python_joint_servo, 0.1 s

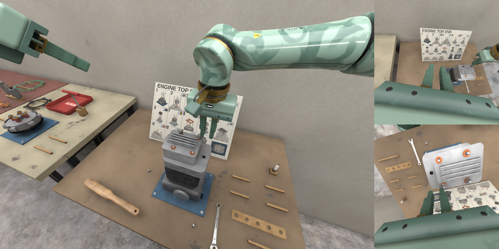R joints 125 21 -103 100 -99 99 -116, 467 -58 285, 0 0 -100, 34 94 0, 15. L joints 109 64 -56 117 -114 99 -8, 495 233 467, 58 -41 -71, -57 -82 0, 15. Torso joints 265. Base. Head 0 41. Camera 182 0 567, 75 0 -66, 0 -100 0
right.servo_j([2.181, 0.367, -1.803, 1.747, -1.727, 1.729, -2.019])
right.gripper.move(0.015)
left.servo_j([1.907, 1.115, -0.983, 2.041, -1.987, 1.732, -0.140])
left.gripper.move(0.015)
torso.move(0.265)
base.move(0.000, 0.000, 0.000)
head.move(0.001, 0.722)

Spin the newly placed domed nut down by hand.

right.servo_j([2.185, 0.367, -1.790, 1.787, -1.727, 1.726, -1.975])
left.servo_j([1.907, 1.123, -0.979, 2.046, -1.982, 1.732, -0.141])
base.move(0.000, 0.000, -0.001)
